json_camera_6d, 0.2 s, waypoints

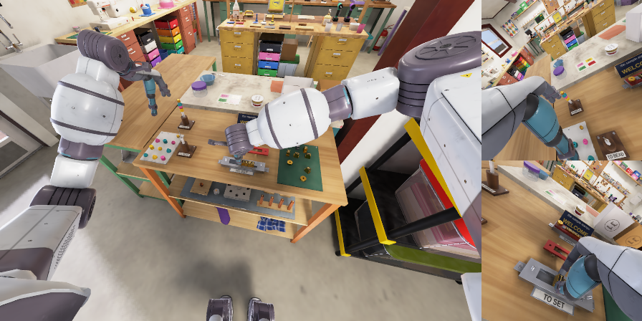R -1 -9 757, -2 66 75, 25 -72 64, 4, tips 22 40 153, 24 74 154, 9 56 79. L -341 -250 681, 0 62 79, -6 78 -62, 119, tips 21 13 152, 30 -130 154, 6 -130 154. Base. Camera 1479, 0 -62 -79
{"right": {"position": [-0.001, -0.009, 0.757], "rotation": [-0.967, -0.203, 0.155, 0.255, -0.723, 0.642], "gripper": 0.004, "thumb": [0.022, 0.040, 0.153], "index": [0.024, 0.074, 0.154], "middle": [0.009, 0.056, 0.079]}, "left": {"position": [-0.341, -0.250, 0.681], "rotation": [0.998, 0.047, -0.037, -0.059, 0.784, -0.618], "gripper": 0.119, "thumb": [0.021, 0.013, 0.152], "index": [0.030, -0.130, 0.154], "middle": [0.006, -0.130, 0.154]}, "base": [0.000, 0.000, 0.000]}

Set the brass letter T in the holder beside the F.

{"right": {"position": [0.001, -0.001, 0.761], "rotation": [-0.967, -0.206, 0.149, 0.254, -0.779, 0.574], "gripper": 0.000, "thumb": [0.024, 0.053, 0.149], "index": [0.026, 0.062, 0.151], "middle": [0.009, 0.056, 0.079]}, "left": {"position": [-0.340, -0.250, 0.681], "rotation": [0.998, 0.047, -0.036, -0.059, 0.784, -0.618], "gripper": 0.119, "thumb": [0.021, 0.013, 0.152], "index": [0.030, -0.130, 0.154], "middle": [0.006, -0.130, 0.154]}, "base": [0.000, 0.000, 0.000]}
